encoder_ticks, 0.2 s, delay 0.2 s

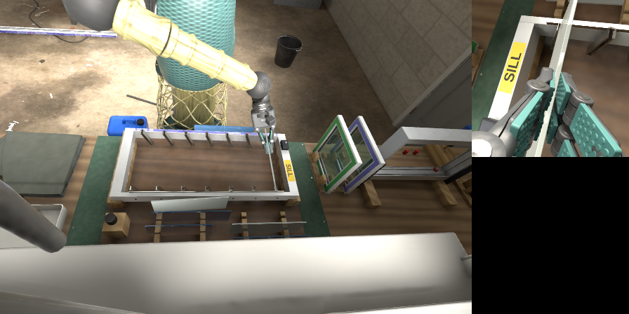R joints 119 -1 69 111 72 54 126, 591 328 947, 48 33 -82, 5 -94 -35, 5. Torso joints 562. Base. Camera 1126 93 1648, -56 13 -82, 2 99 15
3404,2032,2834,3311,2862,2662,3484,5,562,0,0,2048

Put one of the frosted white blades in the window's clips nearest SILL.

3380,1993,2809,3312,2778,2682,3563,0,563,0,0,2048
